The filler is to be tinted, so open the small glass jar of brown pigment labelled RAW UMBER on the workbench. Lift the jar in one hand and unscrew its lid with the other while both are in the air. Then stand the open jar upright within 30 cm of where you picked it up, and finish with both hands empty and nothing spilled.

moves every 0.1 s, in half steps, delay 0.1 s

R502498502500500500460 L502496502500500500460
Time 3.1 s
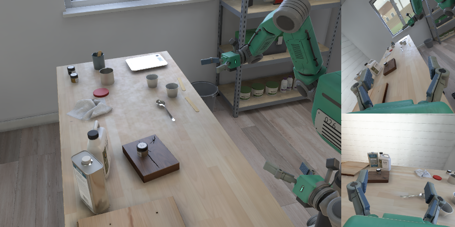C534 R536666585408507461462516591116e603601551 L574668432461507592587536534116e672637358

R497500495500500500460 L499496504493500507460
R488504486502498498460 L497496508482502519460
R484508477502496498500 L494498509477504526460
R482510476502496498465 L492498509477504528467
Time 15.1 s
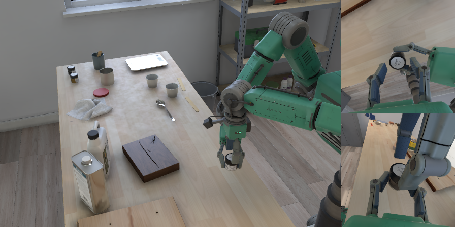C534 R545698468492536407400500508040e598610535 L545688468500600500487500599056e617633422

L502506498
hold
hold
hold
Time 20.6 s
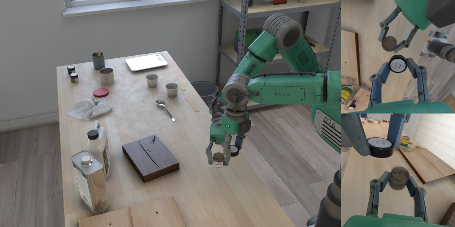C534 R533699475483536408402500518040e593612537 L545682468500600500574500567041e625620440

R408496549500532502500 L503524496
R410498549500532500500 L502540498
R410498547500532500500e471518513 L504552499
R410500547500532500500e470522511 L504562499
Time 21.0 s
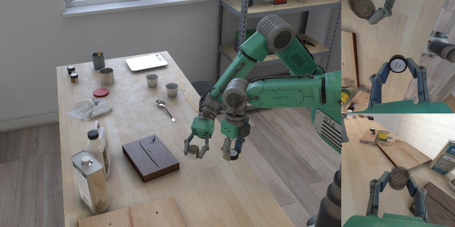C534 R512699486462536415409500541040e588614540 L545687468500600500574500567041e625621440

R410500549500532502500e471524505 L502564498
R410502549500534502500e469528503 L504566499
R413506546500532500500 L504564499
R419512545500530500500 L504560499
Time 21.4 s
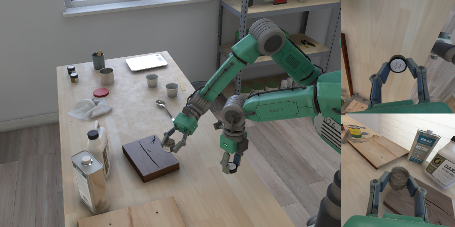C534 R492700497443536426421500561040e582619542 L545702468500600500574500567041e622624439

R426518540500528502500 L504556499e479528492
R437522536500524502500 L504550499e479528492
R451530526502514500500 L503544496502500500500e482524499
R466536518 L502536498e486522502
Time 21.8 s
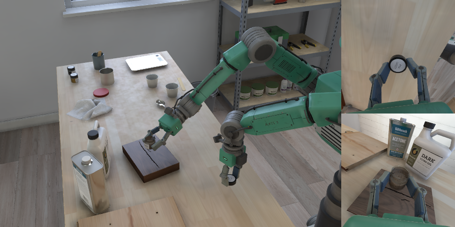C534 R475705506429535439435500576040e575626542 L545715468500600500574500567041e619628438

R482536511 L504530501e486522502
R493534505 L504524499e487520502
R500524500 L504516499e490516500
R502516498 L504510499
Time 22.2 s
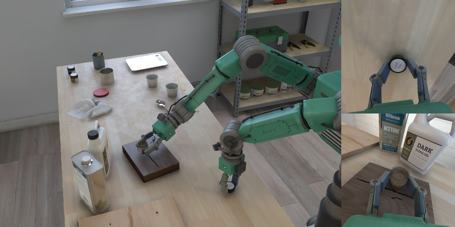C534 R469714509428536441436500577040e569634542 L545723468500600500574499567041e617631439

R502506498 L504504499
hold
hold
L502498498
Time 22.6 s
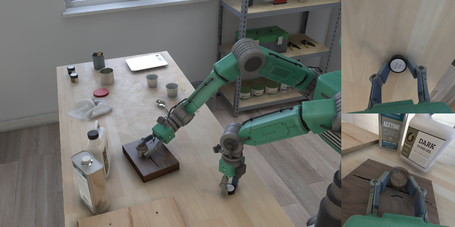C534 R468716509428536441436500577040e568636542 L545725468500600500574500567041e616632439

R504498499500500500526 L502498498500500500524
hold
hold
hold
hold
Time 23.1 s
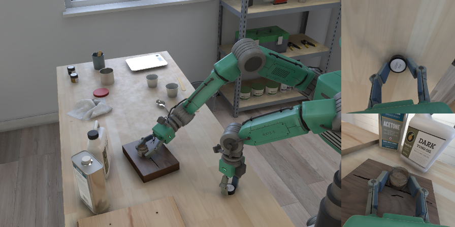C534 R469717509428536441436500577060e568636542 L545725468500600500574500567045e616632439

hold
R504494501 L502494498
R513488508 L504482499
R525480519 L507464497502500502500
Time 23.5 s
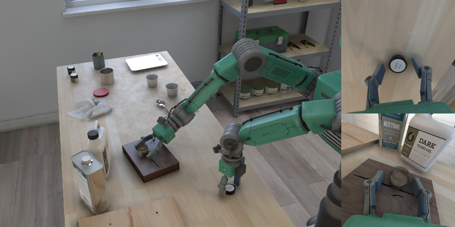C534 R469717509428536441436500577067e568636542 L545725467500600500574500567066e616632439

R540470529500500498500 L513446496502500513500
R549464535503500496500 L519434495504500523500
R552458540505500495500e530450526 L529432495505500527500
R552456538508500491500 L538436492507500530500
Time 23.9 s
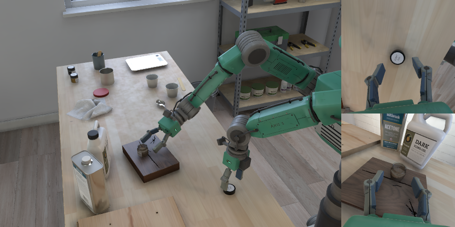C534 R476712516428537441437500577067e573628544 L547715467491600502574505567066e623622438

R548456537510500490500 L544444490507500532500e573434478
R546456537510498490500 L549448488507500532500e576440483
R543458532508498491500 L549458488508500526500e571450498
R534464526505500493500 L542468491504500521500e561462511
